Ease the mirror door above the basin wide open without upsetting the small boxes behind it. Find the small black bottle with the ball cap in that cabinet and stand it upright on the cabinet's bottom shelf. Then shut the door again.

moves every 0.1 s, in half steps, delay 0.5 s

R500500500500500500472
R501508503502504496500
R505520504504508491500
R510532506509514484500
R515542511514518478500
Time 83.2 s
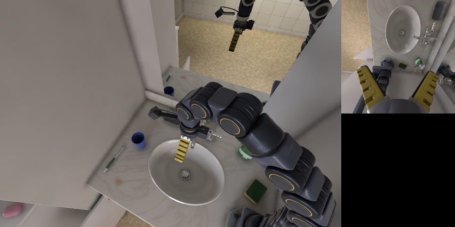C557 R509606299500600500546500589088e542561266

R521546513515520474500
R524546515516520472500
R526544515521518472500
R530542517522516472500
R534538517522516474500
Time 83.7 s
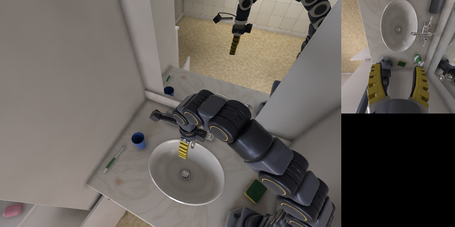C557 R510613300512599506554489584062e538563264

R534534517523514475500
R536530517526512474500
R537526520528508475500
R540522519528506475500
R540518519528506475500
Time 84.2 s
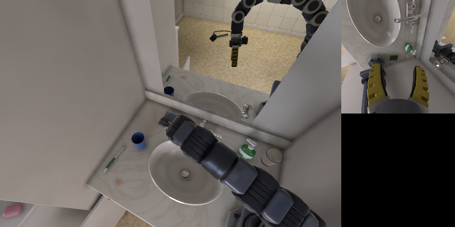C557 R518625304539590519560459569062e528570259

R541516521528504475500
R543512522530500476500
R542508520530498476500
R542506520530496476500
R544502520528494475500
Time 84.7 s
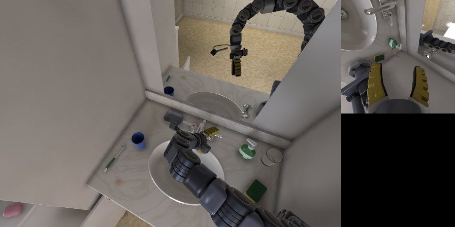C557 R529632310561571536552430550062e520580252

R543498522527492477500e489552480
R542496520527490477500e494546484
R540494519525488476500e495544485
R535492515519488480500e498540488
R527494509512492486500e499530491
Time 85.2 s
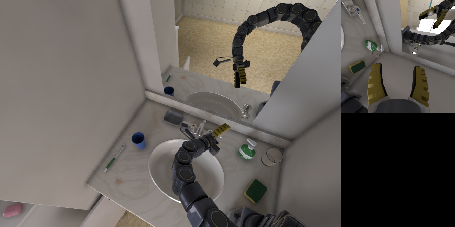C557 R541634315573542553532409528062e514595245

R516494504508494492500e500518494
R506498502e501506498
hold
hold
R504500502
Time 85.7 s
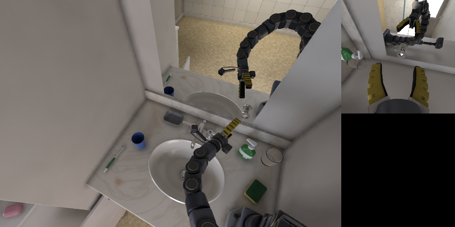C557 R551632320573516566511401511062e513606242

R512502512e502496516
R522502524e502492531
R531504530e503492538
R534504534e506496542
R533504535e506496542
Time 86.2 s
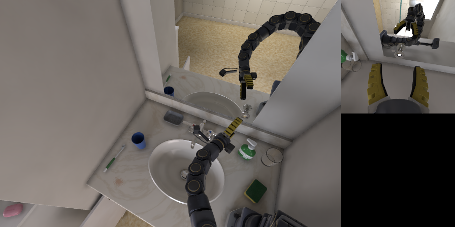C557 R552632320573514567510401510062e513607241

R534504534e508496542
R529504529e508496538
R523502523e507496531
R512502512e504498517
hold
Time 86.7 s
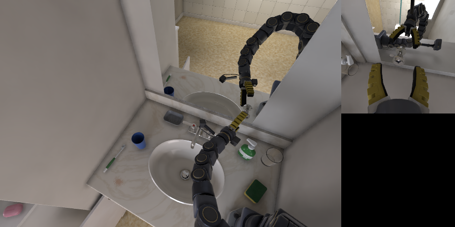C557 R560633329573514567510401510062e515605252

R502500501
hold
R500500500500500500460
R498500499500500500460
R500500500500500500460
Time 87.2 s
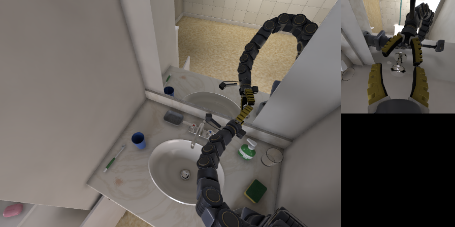C557 R565634333572514567510401510062e516604258

R500500500500500500460
hold
hold
R501500498
R495500491
R490500483
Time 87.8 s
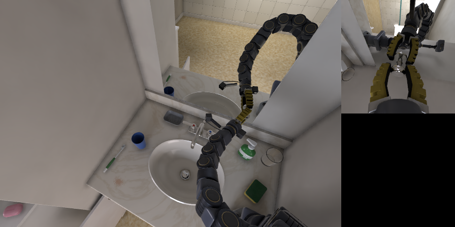C557 R564634333573514567510401509032e516604258

R484498472
R478498465497498501500
R472498458498496499500
R464498450496496498500
R456498445496496500500
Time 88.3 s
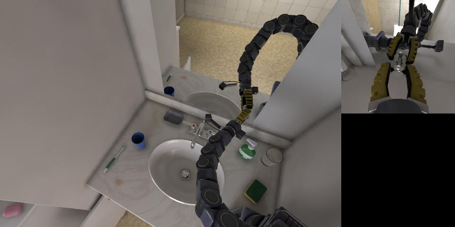C557 R563634332573513567510401508032e515605257

R449498442496494498500
R442498441496494498500
R439498444496494498500
R437498448496492498500
R436498451
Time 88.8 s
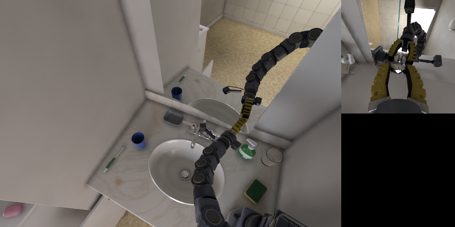C557 R555634320571513569511401508032e515602244

R433498453498494499500
R432498456498492499500e489490474
R430500460497490501500e489490476
R427500463499486502500e489496474
R425500466497484501500
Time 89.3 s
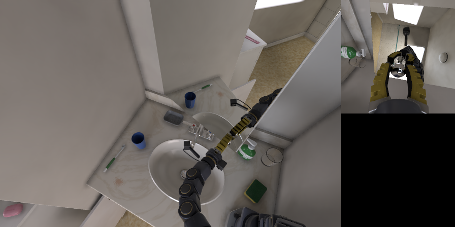C557 R538634305568513572509401509032e515599231

R422500469497484501500
R422500474497482501500
R418500479497482501500
R418500483497484501500
R417500487497482501500
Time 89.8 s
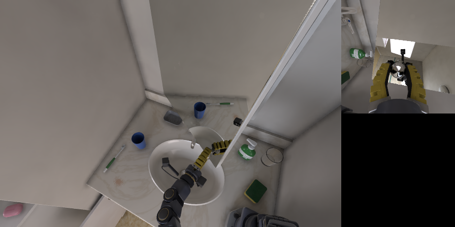C557 R518634294561513578508401510032e510598224

R417500491496482500500
R417500496496484498500
R416502499498484499500
R416502504497482501500
R419502507496482500500
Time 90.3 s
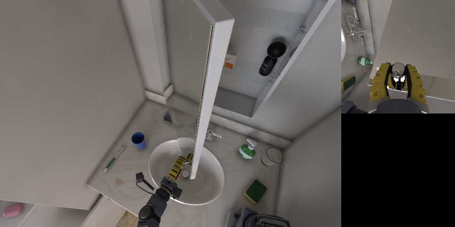C557 R497633289549513586507401511032e504601221

R422502511496484498500
R436502512498486499500
R452502510498488499500
R476502505
R492502503
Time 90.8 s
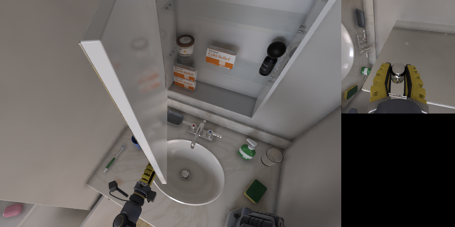C557 R474633288536513592506401512032e495605225

hold
R500502500
R500502500496500498527
hold
hold
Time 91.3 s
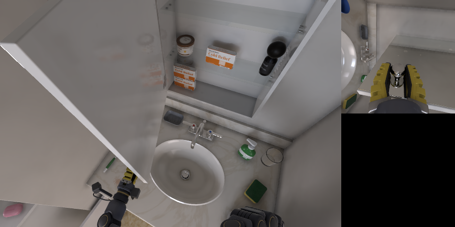C557 R464633290530513595505401512032e490608229

hold
hold
hold
Re496490498
hold
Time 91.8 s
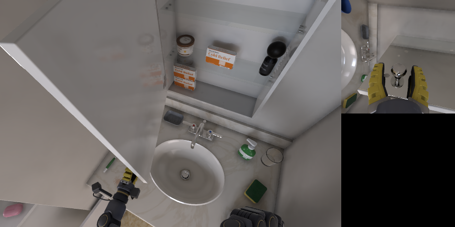C557 R464634290530514594504401514058e490608229

Re496488500
R498498499502500501500
Re496492500
R498500484500498500500
R493502460500496500500
R488500441500496500500
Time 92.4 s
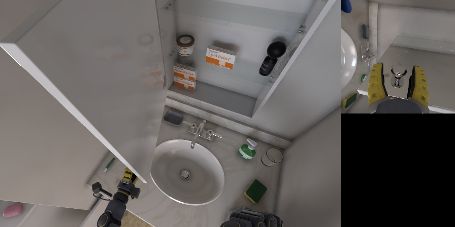C557 R464634290530514594504401514058e489606229

R487500427500494500500
R504500428500488500500
R531500437500480500500
R555498458500474500500
R568498477500470500500
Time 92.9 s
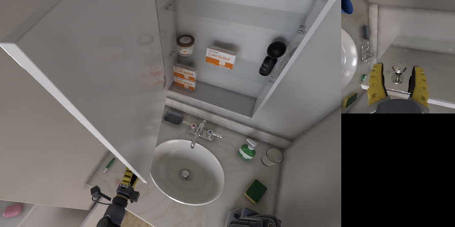C557 R462634285528514595504401513058e489605224

R567500500500472500500
R550500532500474500500
R527498555498476499500
R508498564498482499500
R491500557500486500500
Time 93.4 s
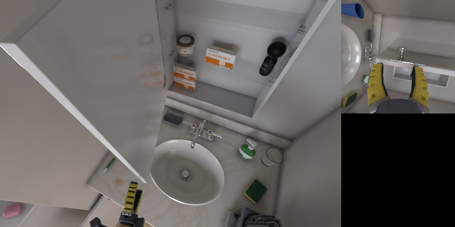C557 R469634269510514599501401513058e506600208

R474500537499492502500
R463500521498496499500
R456500512500496500500
R449500509
R442500508500496500500
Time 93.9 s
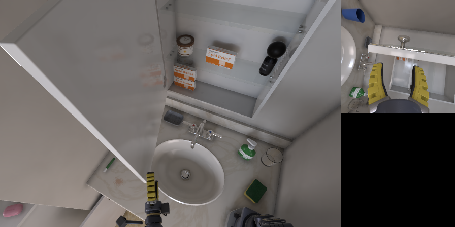C557 R478634280489514598498401514058e517600209

R441502512
R442502515500496500500
R443500517500496500500
R443500517500496500500
R445500518500496500500
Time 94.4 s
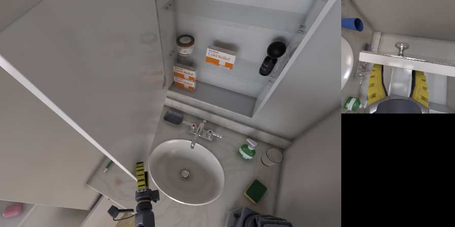C557 R467633285485514598498401514058e508601215

R454500517500496500500
R458502517500496500500
R465500516
R470498514500498500500
R476500511500498500500
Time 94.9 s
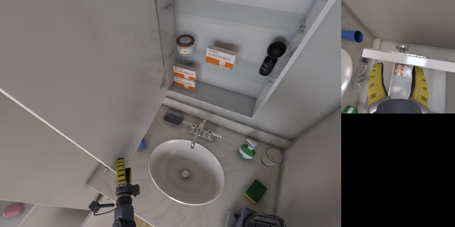C557 R451633290482514597498401514058e498604224

R483502510500498500500
R490500504
hold
hold
hold
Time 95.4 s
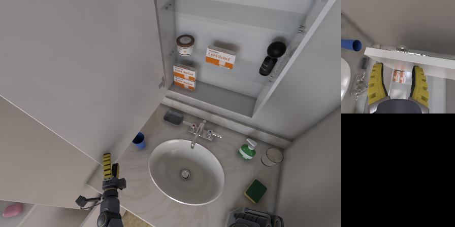C557 R441633294480514597497401514058e492606231

R500500500
R508498501500500500483
R529494503
R553488509499502497500
R574484520498506490500e542458494
R582476526494510484500
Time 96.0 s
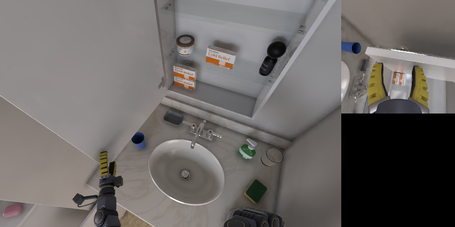C557 R439634295479514597497401514058e491607232

R580474531490514476500
R575470533487518473500
R570472534486520470500
R570470536488520471500
R570470536488518471500
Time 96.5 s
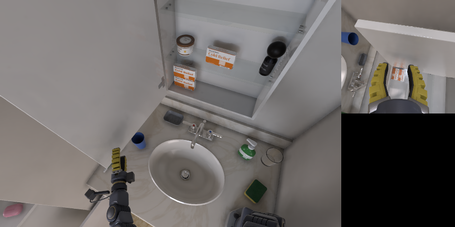C557 R454630299484518597491402516043e500598231

R570472536488518471500
R570472536488518471500
R571470536488520471500
R570468536488520471500
R570470534488518471500
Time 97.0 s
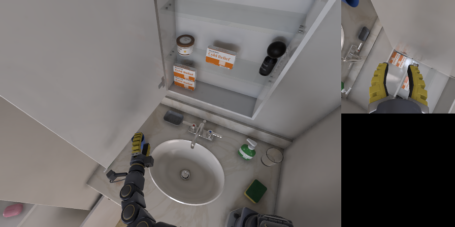C557 R474622308507530595470410531043e508585240

R570472534489518469500
R571472536489518469500
R571472536486518470500
R570472534488520471500
R570472536488520471500
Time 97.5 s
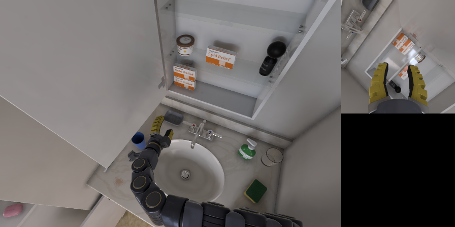C557 R493614318532536588454425548043e515578250

R570472536488518471500
R570470536488518471500
R570472536488518471500
R570472536488518471500
R570472536488518471500
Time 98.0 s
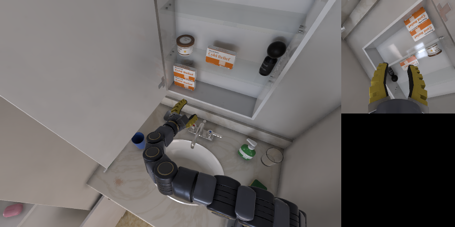C557 R513606327557534575446446565043e520576261

R570472534488518471500e503508534
R570472534488518471500e502510531
R571472536489518469500
R570472536488518471500
R567474532487516473500
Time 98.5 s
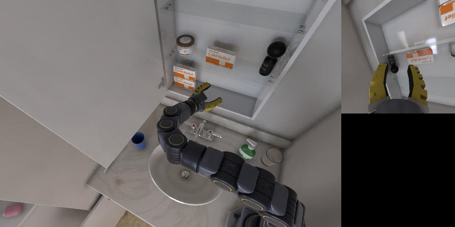C557 R532598337576524560447469579043e523576271

R557476528490514476500
R543482522492512482500
R527490513496506488500
R511496505498502495500
R502498501
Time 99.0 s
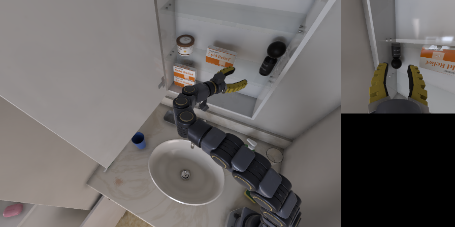C557 R552591346589507544456493590043e526578282

hold
hold
R514500508500508500500
R528500516500514500500
R539502521500516500500
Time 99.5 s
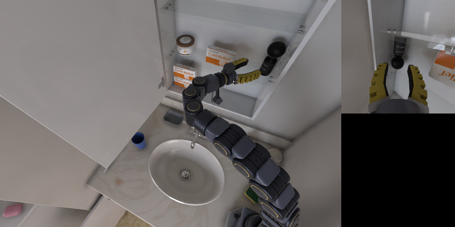C557 R558588349592500539461500592043e528580286

R544500520501516498500
R541500521501512498500
R535502519500506500500
R534500517
R535500515500502500500
R531500513
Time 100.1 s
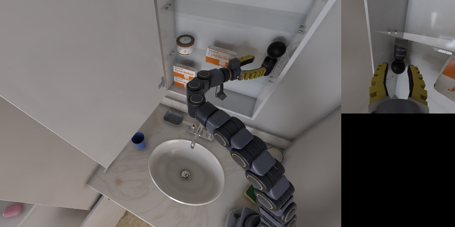C557 R566588353596500528472500596043e530582294

R525500513500502500500
R516498509
hold
hold
hold
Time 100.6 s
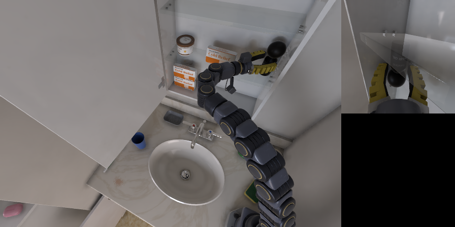C557 R575588358597500524476500597043e535583299

R498500499500500500460
R500500500500500500460
R500500500500500500460
R500500500500500500466
hold
hold
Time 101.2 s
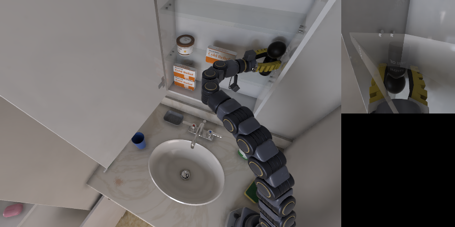C557 R577588359597500524476500597043e537583300

R500496500
R500488500
R500486500
hold
hold
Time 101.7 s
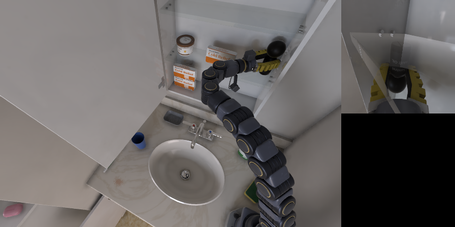C557 R577588359597500524476500597033e537583300

hold
R480494485501496503500
R459494470501492503500
R444498457498490504500
R438502450497490501500
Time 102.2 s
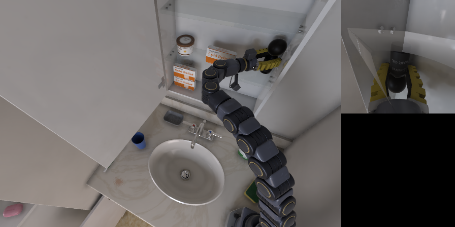C557 R577587359597499524476500597033e537583300

R432500445500488500500
R433504448500484500500e459494431
R436528460500478500500e461504432
R445552475500472500500
R458570491499466502500
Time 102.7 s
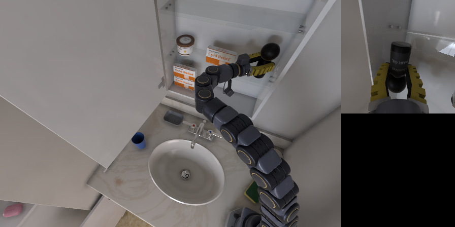C557 R566586350595500531469500595033e531579290

R472578504499464502500
R476584510500464500500
R476584511500464500500
R478582512499464502500
R479582513499464502500
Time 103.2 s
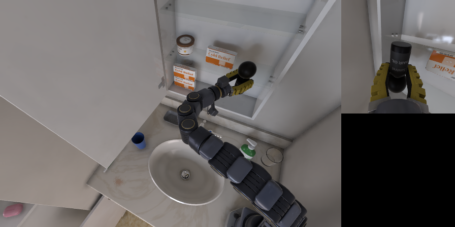C557 R550596342585500552448500585033e524580273

R487578525500464500500
R499572539500468500500
R514550554497480501500
R528528562497492501500
R534512564
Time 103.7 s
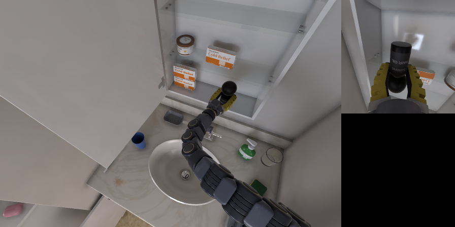C557 R544619345562500578422500562033e518592266

R535506562
R529506551
R519512536e515510541
R511516520e509508525
R504514506e502508512
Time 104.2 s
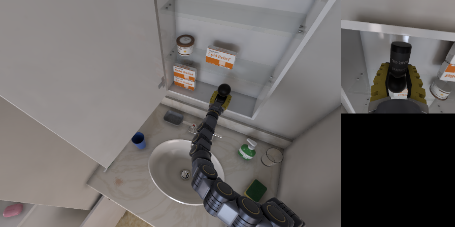C557 R549631359549501587413500549033e516606275

R500508500e499506502
Re499504502
hold
hold
R500508500499500502527
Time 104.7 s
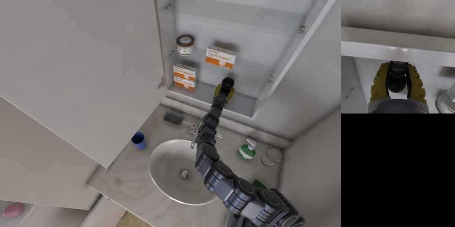C557 R553634368549500587413500549033e519609284

hold
hold
hold
hold
hold
hold
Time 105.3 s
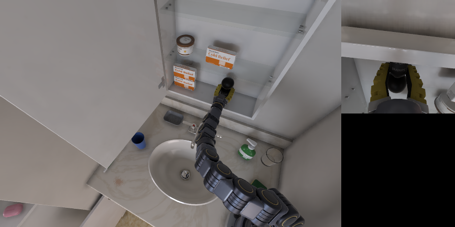C557 R553634368549500587413500549043e518609284

hold
R503498499
hold
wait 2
R489498480
R477496458
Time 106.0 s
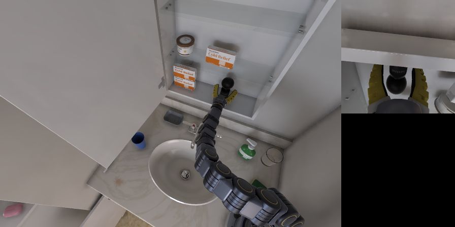C557 R553634368549500587413500549057e519609284

R467494443
R462494436
R456494429499500502500
R449494429500498506500
R434496435501494518500e495464439
R423496440502492527500
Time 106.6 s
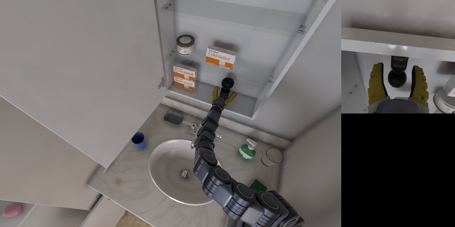C557 R550634362549500587413500549057e515608276

R416500441499490532500
R414500442499488534500
R411500443501488535500
R408502444501488535500
R410502445501488535500
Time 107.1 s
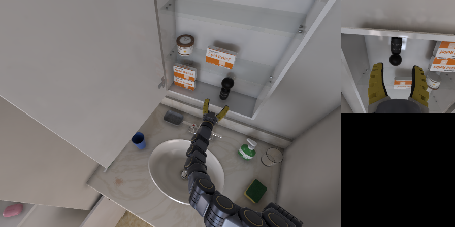C557 R535632343546504589411492546057e513600259

R415500445501488535500
R413500444501488535500
R411502443501488535500
R411502443499488534500
R411500443499486534500
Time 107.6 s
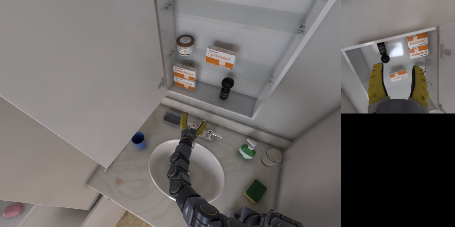C557 R511633328532517593414463536057e511594245

R411500443501486535500
R413502444501488535500
R411502443500488537500
R413502444501488535500
R413500444501488535500
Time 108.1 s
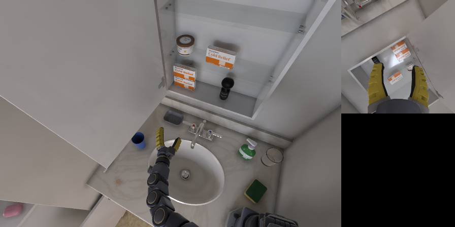C557 R487633312514524596428436527057e508594235

R413500444501488535500
R411502443501486535500
R411502443501486535500
R414502447499488534500
R412504450501488535500
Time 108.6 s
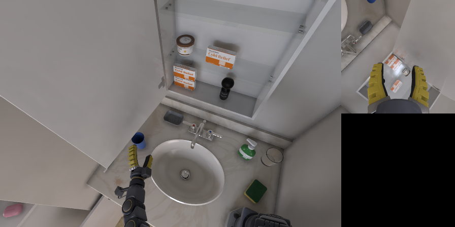C557 R463633297494525597450415519057e502598226

R411500474501488533500
R417502502499488528500e455536540
R438500539499494517500
R460500564501498507500
R473500575501498503500
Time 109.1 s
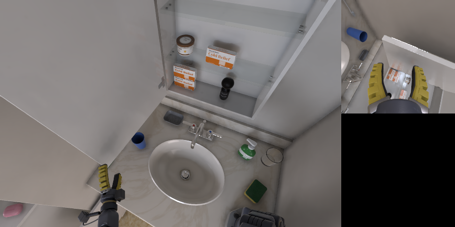C557 R438633281476520595479403515057e493608224

R482498573
R503498551
R518500529
R514500512
hold
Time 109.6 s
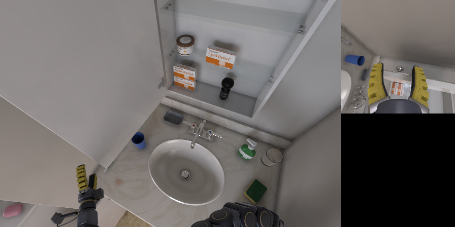C557 R421634289467514593495401513057e484615238

hold
hold
R517500496500504500500
R536500491500510500500
R547500485500514500500
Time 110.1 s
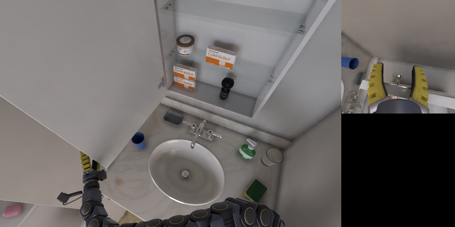C557 R422634299466514593495401513057e485613242

R554500486500518500500
R559500488500518500500
R560500491498518499500
R561500493498518499500
R560500492500516500500
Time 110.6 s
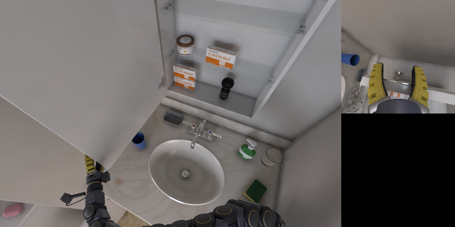C557 R428634296472514595496401513058e487611238

R556500491500516500500
R550500490500514500500
R544500494500512500500
R537500494500510500500
R530500495500508500500
